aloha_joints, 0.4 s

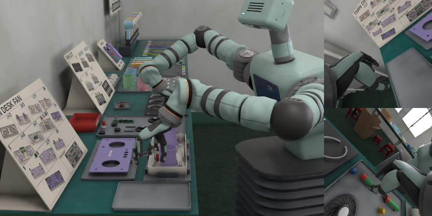R joints 94 102 -100 108 -98 116 -5, 342 -430 41, 0 0 -100, -97 26 0, 16, tips 12 19 105, 12 60 105, 6 36 62. L joints 89 76 -64 115 90 -87 90, 569 218 132, 0 0 -100, -100 0 0, 36, tips 13 -6 104, 13 -73 105, 5 -36 62. Torso joints 151. Base. Camera 781 1331 618, -21 -93 -29, -98 22 -1
[1.554, 1.325, -1.112, 2.010, 1.568, -1.521, 1.570, 0.45, 0.013, -0.006, 0.104, 0.013, -0.073, 0.105, 0.005, -0.036, 0.062, 1.639, 1.773, -1.739, 1.889, -1.715, 2.031, -0.082, 0.20, 0.012, 0.019, 0.105, 0.012, 0.060, 0.105, 0.006, 0.036, 0.062, 0.151, 0.000, 0.000, 0.000]

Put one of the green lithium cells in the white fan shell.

[1.553, 1.326, -1.112, 2.010, 1.568, -1.521, 1.570, 0.45, 0.013, -0.006, 0.104, 0.013, -0.073, 0.105, 0.005, -0.037, 0.062, 1.589, 1.740, -1.746, 1.875, -1.689, 1.949, -0.049, 0.20, 0.012, 0.019, 0.105, 0.012, 0.059, 0.105, 0.005, 0.036, 0.062, 0.151, 0.000, 0.000, 0.000]
